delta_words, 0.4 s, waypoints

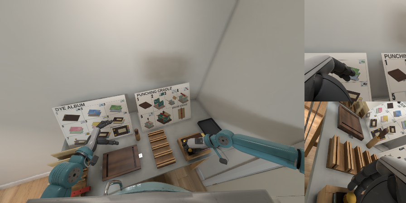R 229 642 218, 1 100 0, -96 1 28, 27, tips 15 25 124, 24 68 125, 6 68 126. L -202 486 253, 58 63 51, 42 31 -85, 96, tips 15 12 123, 21 -106 124, 4 -106 125. Base. Camera 716, 0 72 70, 100 0 0

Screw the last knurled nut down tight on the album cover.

R left 2 tipnear 1 ccw 44 open 1t500500500i500500500m500500500 L right 0 B500500500
